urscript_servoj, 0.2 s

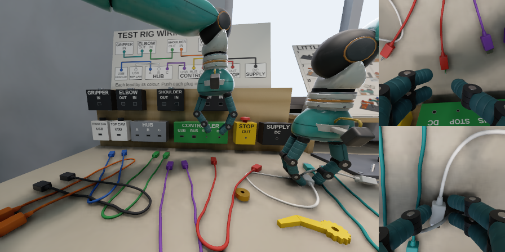R joints 104 98 -89 135 83 -69 -5, 394 -306 18, 11 -2 -99, 38 92 2, 18, tips 0 -20 146, 12 15 147, -12 15 147. L joints 131 20 -88 69 104 -78 -38, 513 -140 109, 9 -7 -99, 41 91 -3, 21, tips 0 19 145, 12 -19 147, -12 -19 147. Torso joints 387. Base. Head -9 9. Camera 187 -15 169, 97 -16 -16, -16 -99 0
servoj([1.8086, 1.7128, -1.5546, 2.3555, 1.4407, -1.1971, -0.0868]) # right
rq_move(219) # right
set_thumb([0.000, -0.020, 0.146]) # right
set_index([0.012, 0.015, 0.147]) # right
set_middle([-0.012, 0.015, 0.147]) # right
servoj([2.2872, 0.3448, -1.5307, 1.2090, 1.8140, -1.3660, -0.6571]) # left
rq_move(213) # left
set_thumb([0.000, 0.019, 0.145]) # left
set_index([0.012, -0.019, 0.147]) # left
set_middle([-0.012, -0.019, 0.147]) # left
set_torso([0.387])
set_base([0.000, 0.000, 0.0000])
set_head([-0.1641, 0.1614])

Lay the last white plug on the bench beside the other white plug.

servoj([1.8032, 1.7089, -1.5605, 2.3525, 1.4353, -1.1992, -0.0865]) # right
rq_move(232) # right
set_thumb([0.000, -0.014, 0.144]) # right
set_index([0.012, 0.009, 0.145]) # right
set_middle([-0.012, 0.009, 0.145]) # right
servoj([2.2880, 0.3428, -1.5304, 1.2050, 1.8145, -1.3673, -0.6588]) # left
set_thumb([0.000, 0.019, 0.146]) # left
set_index([0.012, -0.018, 0.147]) # left
set_middle([-0.012, -0.018, 0.147]) # left
set_base([0.000, 0.000, -0.0002])
